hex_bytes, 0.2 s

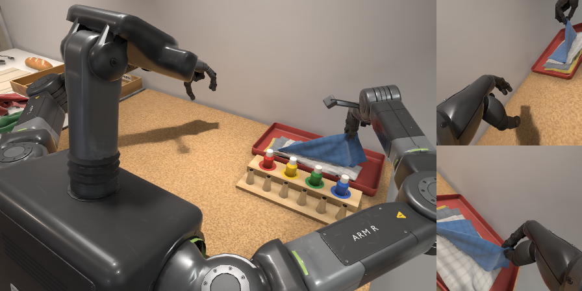R 400 458 754, 10 98 19, 25 -21 95, 0, tips 13 39 123, 24 49 125, 6 54 125, -10 43 56, -22 42 51. L -40 412 921, 22 97 14, -82 26 -51, 60, tips 15 -9 124, 24 -84 126, 6 -84 125, -10 -40 66, -22 -39 60. Base. Camera 1380, 2 56 83, 100 -3 0

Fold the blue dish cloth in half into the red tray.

8AB8367FE800800800FFF8008008008008008008008008008008008008008008007FB8048008008008005FF800800800800800800800800800800800800800800800800756801
